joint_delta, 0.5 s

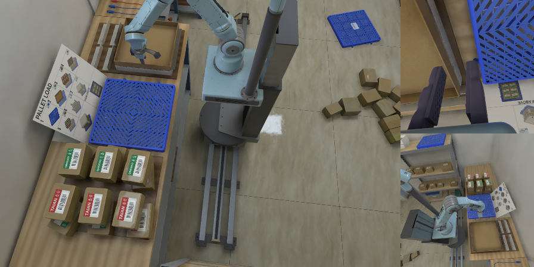R joints -7 27 10 114 -19 46 9, 494 116 205, -1 0 -100, 0 100 0, 25. Torso joints 590. Base. Camera 114 976 1391, 4 -39 -92, -99 -11 0

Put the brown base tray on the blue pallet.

R564597481465501425454500
